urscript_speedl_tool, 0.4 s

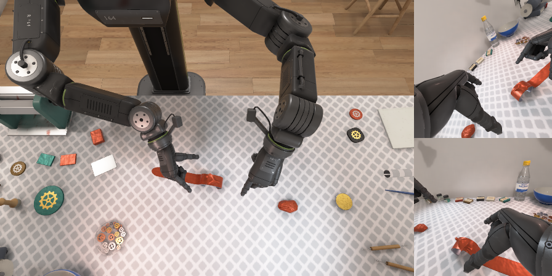R -48 605 124, 69 71 -15, -20 0 -98, 59, tips 13 -11 103, 13 86 105, 5 36 62, -8 33 56, -18 33 50. L 100 547 109, -14 99 5, 33 0 94, 60, tips 13 10 103, 13 -89 104, 5 -37 62, -8 -34 56, -18 -33 50. Camera 698, -1 93 36, 100 1 0

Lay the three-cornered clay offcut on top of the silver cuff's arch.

speedl(in_tool([0.014, -0.001, -0.117, 0.02, -0.16, -0.02]), a=5) # right
rq_move(67) # right
set_thumb([0.000, 0.000, 0.000]) # right
set_index([0.000, 0.000, 0.000]) # right
set_middle([0.000, 0.000, 0.000]) # right
set_ring([0.000, 0.000, 0.000]) # right
set_little([0.000, 0.000, 0.000]) # right
speedl(in_tool([-0.019, 0.004, -0.011, 0.00, 0.00, 0.00]), a=5) # left
rq_move(66) # left
set_thumb([0.000, 0.000, 0.000]) # left
set_index([0.000, 0.000, 0.000]) # left
set_middle([0.000, 0.000, 0.000]) # left
set_ring([0.000, 0.000, 0.000]) # left
set_little([0.000, 0.000, 0.000]) # left
